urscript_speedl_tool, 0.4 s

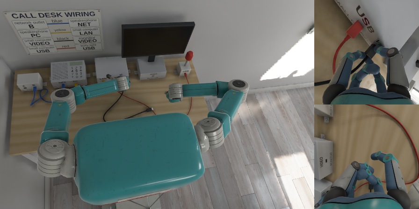R 259 1101 600, 15 92 35, -37 38 -85, 0, tips 0 13 105, 22 0 123, 0 -16 78, -22 0 123. L -28 1158 700, 5 85 53, -35 -48 80, 1, tips 0 32 125, 11 0 122, 0 17 79, -4 0 118. Base. Camera 1196, 13 89 44, 99 -15 0

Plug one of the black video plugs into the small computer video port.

speedl(in_tool([-0.001, -0.001, 0.001, 0.00, 0.00, 0.00]), a=5) # right
rq_move(255) # right
set_thumb([0.000, 0.000, 0.000]) # right
set_index([0.000, 0.000, 0.000]) # right
set_middle([0.000, 0.000, 0.000]) # right
set_ring([0.000, 0.000, 0.000]) # right
speedl(in_tool([-0.009, -0.036, -0.014, 0.00, 0.00, 0.00]), a=5) # left
rq_move(255) # left
set_thumb([0.000, -0.008, -0.015]) # left
set_index([0.000, 0.000, 0.000]) # left
set_middle([0.000, 0.000, 0.000]) # left
set_ring([0.000, 0.000, 0.000]) # left
set_base([0.000, 0.000, 0.000])
